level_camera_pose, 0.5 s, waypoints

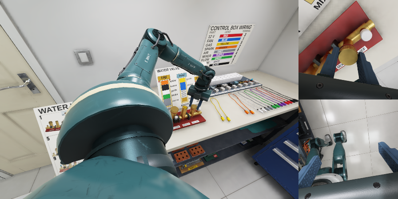R 355 165 -259, 0 100 0, 33 0 -95, 110. L 274 426 478, -1 100 -1, 81 0 -58, 35. Base. Head 71 38. Camera 532, 0 62 79, 100 0 0
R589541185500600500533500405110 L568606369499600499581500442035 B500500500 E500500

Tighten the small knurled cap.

L569606369500600499566499424025
